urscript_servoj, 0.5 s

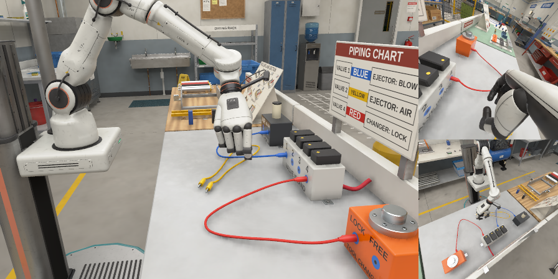R joints 13 27 98 -60 62 102, 641 -258 97, 19 2 -98, -20 -98 -6, 7, tips 24 46 154, 25 87 157, 9 61 106, -14 57 94, -30 55 85. Torso joints 533. Base. Camera 457 -1100 460, 8 94 -34, 100 -9 -3
servoj([0.2341, 0.4667, 1.7155, -1.0506, 1.0774, 1.7754])
rq_move(242)
set_thumb([0.024, 0.046, 0.154])
set_index([0.025, 0.087, 0.157])
set_middle([0.009, 0.061, 0.106])
set_ring([-0.014, 0.057, 0.094])
set_little([-0.030, 0.055, 0.085])
set_torso([0.533])
set_base([0.000, 0.000, 0.0000])

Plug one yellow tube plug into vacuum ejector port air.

servoj([0.1892, 0.5566, 1.6112, -1.1135, 1.4034, 1.9422])
set_thumb([0.025, 0.045, 0.154])
set_index([0.025, 0.088, 0.157])
set_ring([-0.015, 0.057, 0.093])
set_little([-0.030, 0.056, 0.084])
